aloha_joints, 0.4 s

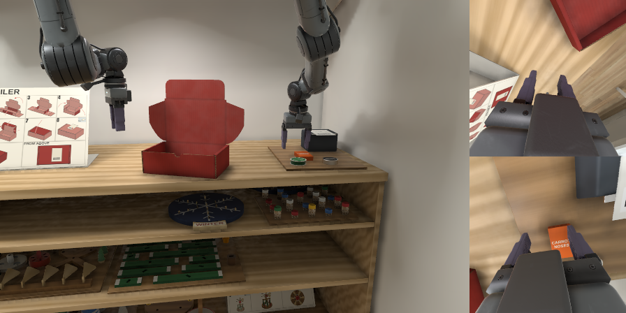R joints 23 24 -5 49 -42 -53 34, 540 -411 53, 18 0 -98, 3 -100 1, 76. L joints -2 -10 12 101 -57 -101 -18, 392 203 151, 0 0 -100, -88 -48 0, 45. Torso joints 757. Base. Camera -718 -128 324, 97 -4 -24, -4 -100 0
[-0.037, -0.175, 0.212, 1.754, -0.995, -1.766, -0.306, 0.48, 0.403, 0.412, -0.090, 0.848, -0.738, -0.918, 0.591, 0.81, 0.757, 0.000, 0.000, 0.000]

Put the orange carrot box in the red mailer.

[-0.037, -0.174, 0.211, 1.754, -0.995, -1.766, -0.305, 0.48, 0.305, 0.459, -0.030, 0.946, -0.806, -0.909, 0.627, 0.81, 0.757, 0.000, 0.000, 0.000]
